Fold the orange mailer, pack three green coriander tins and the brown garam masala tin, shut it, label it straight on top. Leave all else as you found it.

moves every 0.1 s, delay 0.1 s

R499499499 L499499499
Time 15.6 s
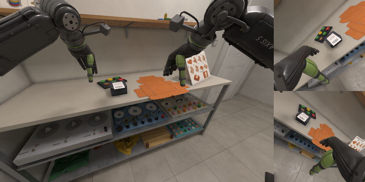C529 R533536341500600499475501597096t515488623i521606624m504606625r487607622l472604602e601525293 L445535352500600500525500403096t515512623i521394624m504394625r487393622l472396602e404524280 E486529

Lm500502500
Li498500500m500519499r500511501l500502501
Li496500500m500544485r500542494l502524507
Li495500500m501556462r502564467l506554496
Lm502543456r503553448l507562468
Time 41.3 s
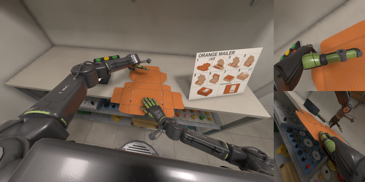C554 R517651312484593533458463583030t556604574i527644596m504654602r482644598l460623585e605609245 L490636399500600500515500401096t618502555i516422609m504350606r490460566l479461560e440571322 E508554

Ri499494506 L501493498
Ri499494507r502492508 L501493498
L501493498
Rm503476519 L501495498
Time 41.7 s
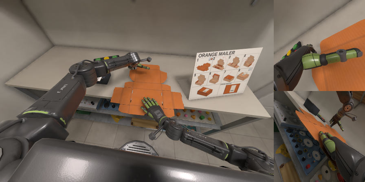C554 R517651312484593533458463583030t556604574i527643596m504654602r482644598l460623585e605609245 L490633399500600500516500401096t618502555i516422609m504350606r490460566l479461560e440570322 E508554

hold
hold
Lm500506505
Lm500512510
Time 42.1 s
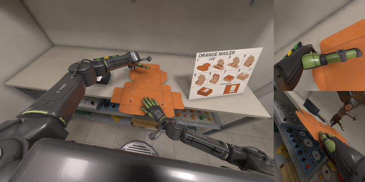C554 R517651312484593533458463583030t556604574i527644597m504653602r482644598l460623585e605609245 L490632399500600500516500401096t618502555i516422609m504350606r490460566l479461560e439570322 E508554

Rm503477519 Lm500512510
Rr502493508 Lm499512509
Lm498513508
Rr502493507 Lm498513507
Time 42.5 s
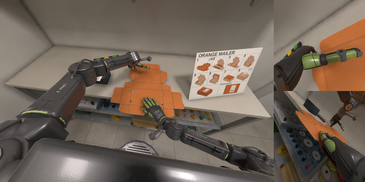C554 R517651312484593533458463583030t556604574i527644597m504653602r482644598l460623585e605609245 L490632399500600500516500401093t618502555i516422609m503365618r490460566l479461560e439570322 E508554

Ri500494506r501494507 Lm500514507
Lm501514506
Rm503477520r501494506 Lm501514505
Lm501514504
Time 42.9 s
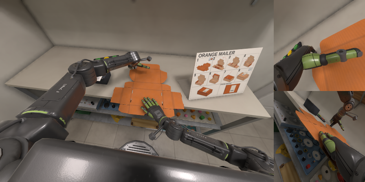C554 R517651312484593533458463583030t556604574i527643597m504653602r482645598l460623585e605609245 L490632399500600500516500401085t618502555i516423609m502381626r490460566l479461560e439570322 E508554

Lm501514504
Lm501515503
Rm503478519 Lm501515502
Rm503478518r501495504 L501499499m501515501
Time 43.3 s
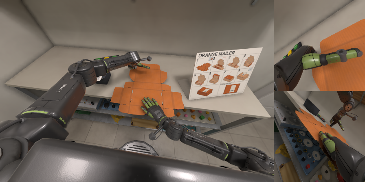C554 R517651312484593533458463583029t556604574i527643597m504653602r482644599l460623585e605609245 L490632399500600500516500401076t618502555i516423609m502398630r490460566l479461560e439570322 E508554

Rm503479518 L501498499m501515500
Rr501495504 Lm501514500
Rr501496503 L501498499m501514499
Rr501497502 L501498499m502514498
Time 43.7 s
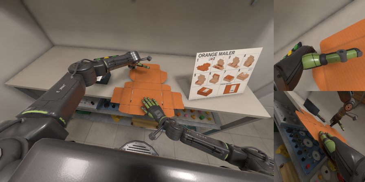C554 R517651312484593533458463583029t556604574i527643597m504653602r482644599l460623585e605609245 L490632399500600500516500401068t618502555i516423609m502416630r490460566l479461560e439569322 E508554

Rm503479517r501498501 L501497498m502512498
Rr501499499 Lm501509497
Ri499495506r501500498 L501498499m501506497
Lm501506497
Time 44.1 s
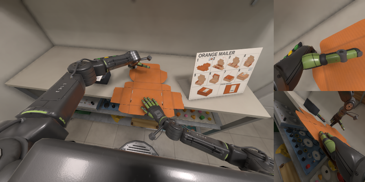C554 R517651312484593533458464583030t556604574i527644596m504654601r482645597l460623585e605609245 L490631399500600500516500401061t618502555i517423609m503428628r490460566l479461560e439569322 E508554

Rr501498500 Lm502508497
Ri500494507m503477520r501497501 Lm502510496
Rm503476520r501498501 Lm502511496
Ri500494507m503476521 Lm502512495
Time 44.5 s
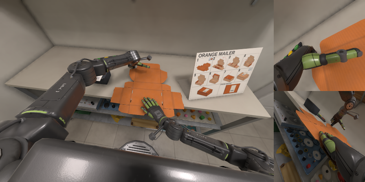C554 R517652311484593532458464583031t556604574i527645595m504655600r483645595l460623585e605609245 L490631399500600500516500401059t618502555i517424608m504432625r490460566l479461560e439569322 E508554

Rm503475521r500499502 Li499494498m502511496
Rr500499503 Li498492500
Rm503474522 Li497490502m501506498
Ri500493507r499498503 Li500499503m500498502
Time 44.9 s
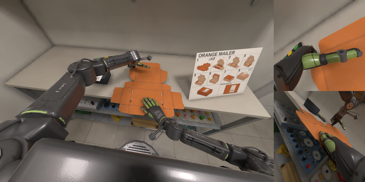C554 R517652311484593532458464583031t556604574i527645595m504655600r483646595l460623585e605608245 L490631399500600500515500401058t618502555i517419607m505439623r490459566l479461560e439569322 E508554

Rm503473522r499498503 Li502505503m498493504
Ri500492508r499497504 Li503505503m497489504
Ri500491509m503473523 Li502505503m498493502
Ri500491509m503473523 Li501505503m499496500
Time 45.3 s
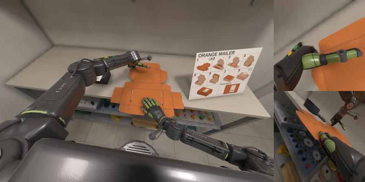C554 R517651312484593532458464583031t556604574i527645595m504655600r483645596l460623585e605609245 L491631399500600500515500401062t618502555i519420612m503430627r490459566l479461560e439569322 E508554

Ri500491509m503472523r500497504 Li501505503m501502499
Ri500491509r500497504 Li500505503m502505498
Ri500490510r500497504 Li500506503m502508497
Li499506502m502510496
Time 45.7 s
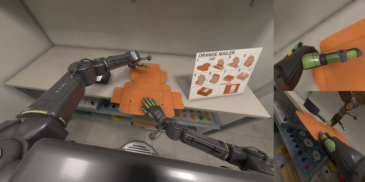C554 R517651312484593533458464583030t556604574i527644596m504654601r483645597l460623585e605609245 L491631399500600500515500401061t618502555i520421616m504430626r490460566l479461560e439569322 E508554

Rm503472522 Li498506502m501510496
Rr499498503 Li498505502m501510496
Ri500490510 L499498499i498499502m500503499
L496496498500501500500i499493502m499498501
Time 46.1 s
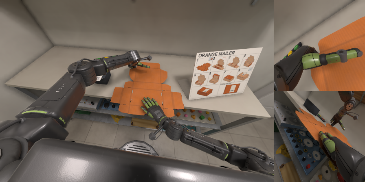C554 R517651312484593533458463583030t556604574i527643597m504654602r482645598l460623585e605609245 L491631399500600500515500401055t618502555i518426619m505438623r490460566l479461560e439569322 E508554

L494493497500503500500i500490502m497492504
Rr500498502 L494489496500504500500i500491501m496490504
Ri500491509m503473521 L496484494500505500500i501493501m496489503
Rr500499501 L497480491500506500500i500494501m499493501
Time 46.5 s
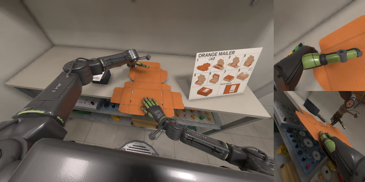C554 R517651312484593533458463583029t556604574i527643597m504653602r482645598l460623585e605609245 L489627397500600500511500401065t618502555i518416621m502429627r490460566l479461560e435568322 E508554

L497477488500509500500m502500499
L497474485500512500500i500496501m504504498e476485498
L496472482500514500500i500496501e476484498
Rr500499501 L496473478499514500500i500496501e474486495
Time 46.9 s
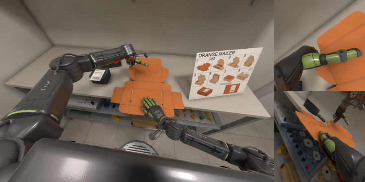C554 R517651312484593533458463583029t556604574i527643597m504653602r482645597l460623585e605608245 L488617392500600500496500400070t618502555i518410623m503424627r490460566l479461560e427563322 E508554

L496474477499514500500i500496501e475487494
Rm504474520 L496475476500514500500i500496500
Rr500498501 L496476475500514500500i500495500
Rr500498502 L495478473499514500500i500495500
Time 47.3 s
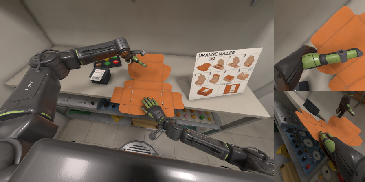C554 R517651312484593533458463583030t556604574i527643597m504653602r482645597l460623585e605609245 L486606382500600500475500403072t618502555i518405623m504425626r490460566l479461560e415557319 E508554

L495481471499513500500
Rr500497503 L495485469499512500500i500497500
Rm504474521r500498502 L495488468499512500500i501497500m500504499
Ri501492509r500498502 L496490467499513500500i502497500
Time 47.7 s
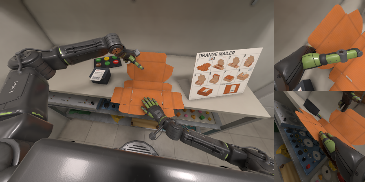C554 R517651312484593533458463583029t556604574i527643597m504653602r482645597l460623585e605609245 L484599370500600500457500410075t618502555i517399623m504424627r490460566l479461560e406554315 E508554

Rr500497503 L497491466499512500500i503497500e482494490
L497493466497510501500i504496500e486492490
Ri501492508 L498496466496508503500i504495499
Rr500498503 L499499466495505504500i503494499
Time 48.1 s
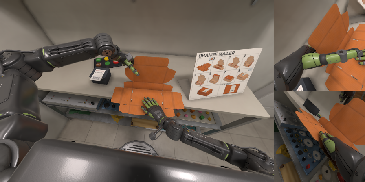C554 R517651312484593533458463583030t556604574i527644597m504654602r482645597l460623585e605609245 L482595356500600499444499417077t618502555i519395623m504425626r490460566l479461560e397552310 E508554

Ri501493508 L498502467494502505500i500493498
Ri500492509 L497505468493500505500i498498499
Ri500492508 L497509469493500505500i497501500
Ri500491509 L497512470493500505500
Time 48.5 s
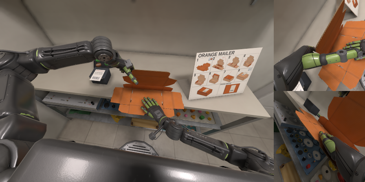C554 R517651312484593533458464583030t556604574i527644597m504654601r482645597l460623585e605609245 L480596341493599491442488420078t618502555i520390622m504427626r490460566l479461560e395551309 E508554

L497516471494500504500i499501500
Ri500492508r500497504 L497519473495500504500i499501500
L497520474495500503500e501504500
Rm504473522r500497503 L498519476495500503500
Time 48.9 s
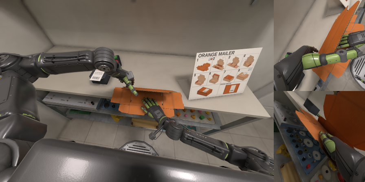C554 R517651312484593533458464583030t556604574i527644597m504654601r482645597l460623585e605609245 L479604329487598483442478421077t618502555i518392622m504427626r490460566l479461560e395553309 E508554

Ri500491509r500497503 L498513483497499502500
Rr500498502 L497500499500499500500
Rr500497503 L495487513502498499500
Rm503473521 L493481521503497498500
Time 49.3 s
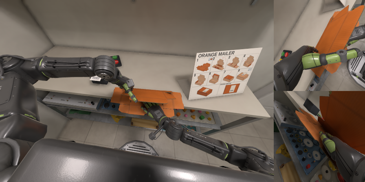C553 R517651312484593533458464583030t556604574i527643597m504654602r482645597l460623585e605609245 L478607324486597480444476421077t618502555i518392622m504428626r490460566l479461560e395554309 E508554

L487481522503497497500m501501499
Rr500497503 L477483522504497497500
Ri500492508 L468486522505497497500m501501499
L464488521505497497500m501501499
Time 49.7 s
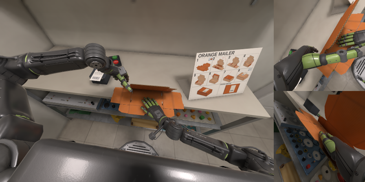C554 R517651312484593533458463583029t556604574i527643597m504653602r482644598l460623585e605609245 L470599334491598485447482417077t618502555i518392622m505429625r490460566l479461560e389552304 E508554

L465489519505497497500i501500501
L472492516504497498500i501501501
L481494512503498498500i502503502m501500500
L492497506
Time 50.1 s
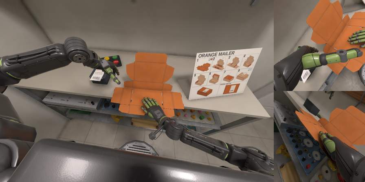C553 R517651312484593533458463583029t556604574i526643597m504653602r482644598l460623585e605609245 L457595342495600491450490414076t618502555i519392623m506430624r490460566l479461560e379552294 E508554

Li502502501
Rr501498502
hold
Rm504474520
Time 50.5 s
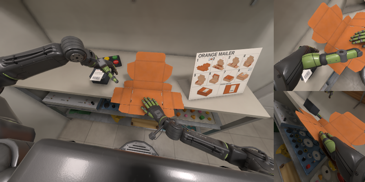C553 R517651312484593533458463583029t556604574i527643597m504653602r482644597l460623585e605609245 L456595342496600492450491414075t618502555i521394624m506430624r490460566l479461560e378552292 E508554

Ri501493507r501497503
L501500501
L502500502
Rr500498503
hold
Rr500497504 L500500500
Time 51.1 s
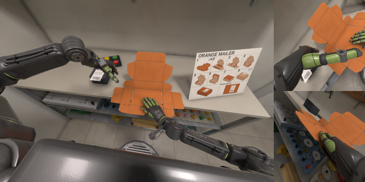C554 R517651312484593533458464583030t556604574i527643597m504653602r483645597l460623585e605609245 L456595343496600492450491414075t618502555i521394624m506430624r490460566l479461560e378552292 E508554

Rr500497503
R503512495 L503505492501505499500
R503503495m504474521 L507513480503512497500
R503494495 L510520468506518494500
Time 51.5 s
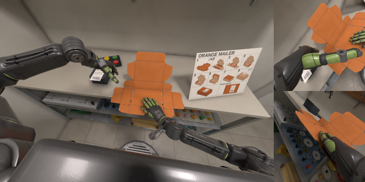C554 R517651312484593532458464583029t556604574i527643597m505653602r482644598l460623585e605608245 L457596341496600493448492415075t618502555i521394624m506430624r490460566l479461560e378553291 E508554

R502488495r500500501 L513525459507523492500
R502484499494497496500i499496503m502478516r500502498 L516527456508525491500
R503481505494493496500i499505495m501482512 L519528457508523491500
R504478514493487494500i499507493m500488507r500501498 L525529461507519490500
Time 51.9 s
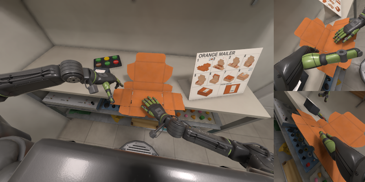C554 R518645311487595527456470584018t556604574i527636604m507638616r482644599l460623585e607606249 L463606326506600503423506436075t618502555i521394624m506430624r490460566l479461560e371557280 E508554

R505474524492480492500m499496502 L531529467506515489500e502513502
R505470530492475492500i500503497m498512492 L535528472506511489500
R505468531492474492500m497520486 L538526474505508489500
R504468531492474492500m498519486 L535523477504506489500
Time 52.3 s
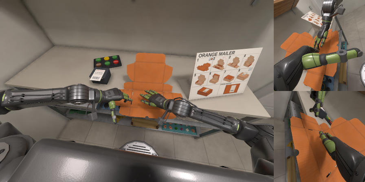C554 R519635320492599514431484571017t556604574i527643597m507630621r482644598l460623585e610590266 L476619312522597510413524457075t618502555i521394624m506430624r490460566l479461560e372563280 E508554

R503469529492474493500 L528518482504504491500
R502471525493477494500m499509491 L517511488503502495500
R502477519495481495500 L507503495502501498500
R501485511497488497500
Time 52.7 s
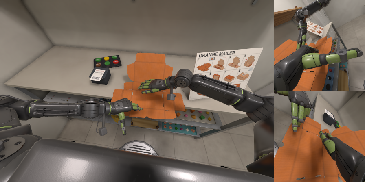C554 R521622332500600502409499542027t556604574i527643597m505649607r482644598l460623585e607573281 L488627304534593513414536465075t618502555i521394624m506430624r490460566l479461560e377576283 E508554

L500499500
R501498499500499500500
hold
hold
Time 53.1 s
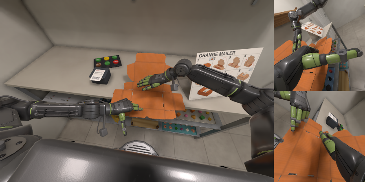C554 R522619335503600499405503531029t555604574i527643597m504653602r482645597l460623585e604570285 L488627304534593513414537465075t618502555i521394624m506430624r490460566l479461560e377577282 E508554

hold
hold
R501500499 L500499498
L500499498
hold
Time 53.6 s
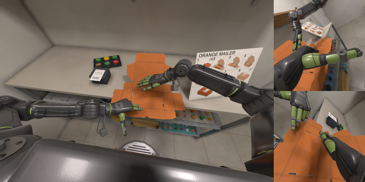C554 R522619335503600499405503531029t556604574i527643597m504653602r482645597l460623585e604570285 L488627304534593513414537465075t618502555i521394624m506430624r490460566l479461560e377577282 E508554

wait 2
Rt512490506i499495506m500497503r500500501
Rt523464523i497484516m500486512r501494507l501499502
Rt513434540i495470523m500471519r502488511l504495506
Rt477412545i495470520m500466516r504470520l508489512
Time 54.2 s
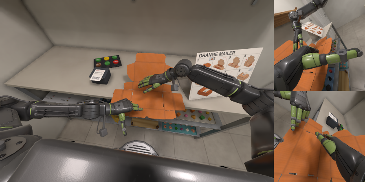C554 R522619335503600499405503532039t573586586i525634607m504645610r483642601l460623586e604570285 L488627304534593513414537465075t618502555i521394624m506430624r490460566l479461560e377577282 E508554

Rt445416531i497479512m500471512r504471517l509487512
Rt450444512i499489505m500481505r503482510l508487511
Rt466471499m500489503r501488505
Rt486488497l502496503
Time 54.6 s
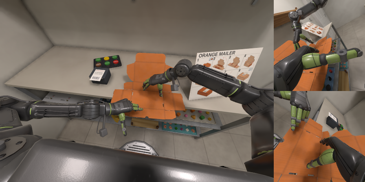C554 R522619335503600499405503531096t526495625i521608623m504610625r487613620l470607600e604570285 L488627304534593513414537465075t618502555i521394624m506430624r490460566l479461560e377577282 E508554

Rt492495498
Rl501499501
Rl501499500
hold
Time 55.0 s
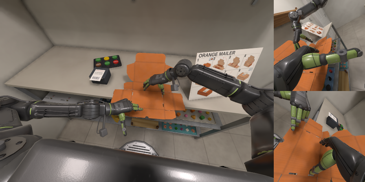C554 R522619335503600499405503532096t516488623i521606624m504607625r487607622l472604602e604570285 L488627304534593513414537465075t618502555i521394624m506430624r490460566l479461560e377577282 E508554

hold
R500509497500499501500t500511502i500490502m500490500r500490500l500495503 L502502496500499500500t487507524i494509501m499523478
R500519494500498502500m500488500r500488500l500495503 L503504494t461510550i494512501m500527450
R500525494 L504505492500499500500t431505561i495512501
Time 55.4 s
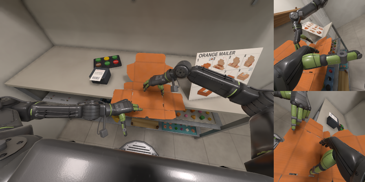C554 R522622334502600499405502530094t515492624i521601625m504602625r487602622l473599605e604571285 L489628303534593514414537464069t612506567i518399625m503444613r490460566l479461560e377578282 E508554

R500526496500499501500i500496500l500498501e499510497 L504505492t410492546i499513492
R500523497500499501500t500506501i500498500m499500500 L504506492500499500500t432488523i500512488
R500517498t500501500m500499500 L503505493t462486506i501513483
R500510498t500505500i500499500m500498500 L502503495t489488494i501510488
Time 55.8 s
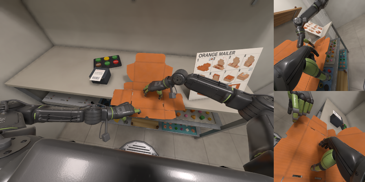C554 R522632333500600499404500529079t515500625i521595626m504595625r487595622l473596607e604576283 L490631300534593514415537463050t520503625i515417616m506457574r490460566l479461560e378582281 E508554

Rt500497499i500501500m501500500 Lt497490490i500503494
Rt500503500i500498500m500498500 Lt500488483i500503498
Rt500497500i500500499m500501500 Lt501488487i500502500
Lt500494499i500504499
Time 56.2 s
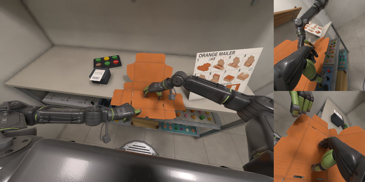C554 R521634333500600499404500529077t515501625i521594626m504594625r487595622l472596607e604578283 L490631299534593514415537463032t516487612i516424608m506457574r490460566l479461560e378583281 E508554

Ri500501500 Lt500494503i502509497m500500498r500500498l500500498
Lt500498497i500501500m499500500r500501500l500500499
R500498500 Lt501500494i500498501m500500501r500500501
Lt500502495m500500501l500500501
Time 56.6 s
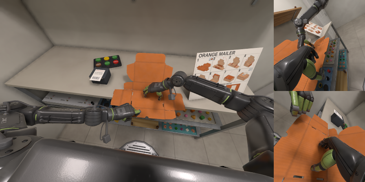C554 R521634333500600499404500529080t515499625i521595625m504595625r487595622l472596607e604578283 L490631299534593514415537463022t516480610i517430606m506457573r490460565l479461559e378583281 E508554

Lt500500498
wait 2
R500501498
R500503499
R501505499
